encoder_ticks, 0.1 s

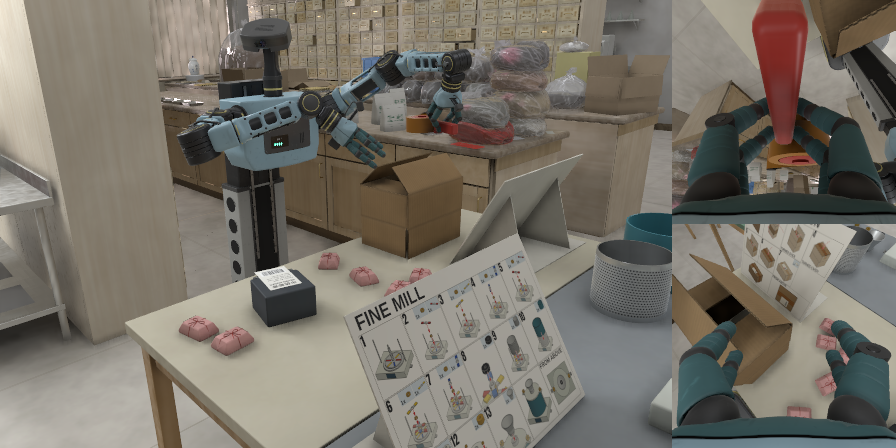R joints 87 47 -71 110 -103 57 -70, 563 -52 1101, 56 55 -62, 71 -71 1, 99, tips 19 -58 131, 19 57 132, -19 58 131, -19 -58 132. L joints 130 27 -137 57 -55 115 -107, 499 334 1126, -36 22 -91, -50 -86 -1, 15, tips 19 15 130, 19 -16 131, -19 -16 130, -19 16 131. Torso joints 666. Base. Camera 1529 -1102 1396, -69 64 -33, 69 73 -3
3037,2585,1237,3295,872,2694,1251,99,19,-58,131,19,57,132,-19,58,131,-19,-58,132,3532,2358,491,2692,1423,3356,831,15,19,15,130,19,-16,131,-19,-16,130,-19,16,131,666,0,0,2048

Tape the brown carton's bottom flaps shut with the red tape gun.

3036,2461,1210,3284,733,2678,1394,100,19,-58,131,19,58,131,-19,58,131,-19,-57,132,3544,2346,500,2680,1429,3364,842,0,19,-10,118,19,24,102,-19,24,101,-19,-24,103,666,0,0,2048
